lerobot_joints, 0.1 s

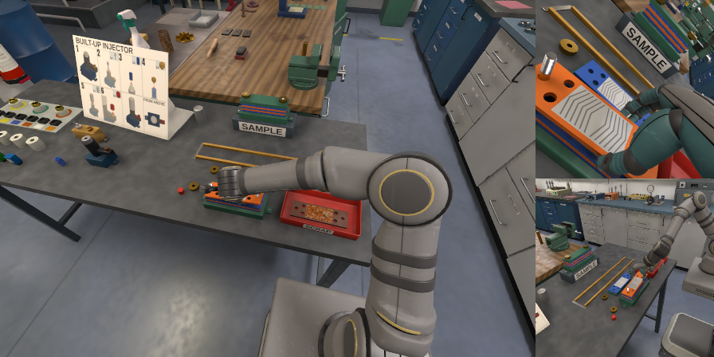R joints -2 37 65 111 -82 59 109, 376 338 73, -3 7 -100, 100 0 -3, 51, tips 12 8 104, 18 71 106, 3 72 105. Torso joints 532. Base. Head 13 52. Camera 13 177 647, 60 14 -79, 23 -97 0
{"j1.pos": -1.5, "j2.pos": 37.1, "j3.pos": 65.0, "j4.pos": 110.9, "j5.pos": -81.9, "j6.pos": 58.9, "j7.pos": 109.0, "grip.pos": 64, "thumb_x.pos": 12.4, "thumb_y.pos": 7.5, "thumb_z.pos": 104.4, "index_x.pos": 17.9, "index_y.pos": 71.1, "index_z.pos": 105.5, "middle_x.pos": 3.3, "middle_y.pos": 71.6, "middle_z.pos": 105.1, "t1.pos": 531.9, "forward.pos": 0.0, "left.pos": 0.0, "turn_left.pos": 0.0, "pan.pos": 13.2, "tilt.pos": 52.1}

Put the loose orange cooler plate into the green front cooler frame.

{"j1.pos": -0.9, "j2.pos": 36.6, "j3.pos": 63.7, "j4.pos": 114.4, "j5.pos": -86.5, "j6.pos": 54.7, "j7.pos": 115.1, "grip.pos": 45, "thumb_x.pos": 14.0, "thumb_y.pos": 38.0, "thumb_z.pos": 97.7, "index_x.pos": 17.4, "index_y.pos": 50.8, "index_z.pos": 102.7, "middle_x.pos": 3.2, "middle_y.pos": 59.4, "middle_z.pos": 103.2, "t1.pos": 531.9, "forward.pos": -0.1, "left.pos": 0.0, "turn_left.pos": 0.0, "pan.pos": 13.3, "tilt.pos": 52.2}
